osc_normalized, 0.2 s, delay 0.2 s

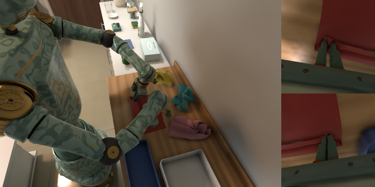R 456 -155 23, -33 -2 -95, 4 -100 0, 2. L 448 33 22, -33 0 -95, 3 -100 -1, 9. Base. Camera 371 -551 767, 12 63 -77, 98 -20 -1

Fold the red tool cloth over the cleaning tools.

[0.002, 0.005, 0.003, 0.000, 0.000, 0.000, 0.98, 0.004, -0.009, -0.008, 0.000, 0.000, 0.000, 0.85, 0.000, 0.000, 0.000]
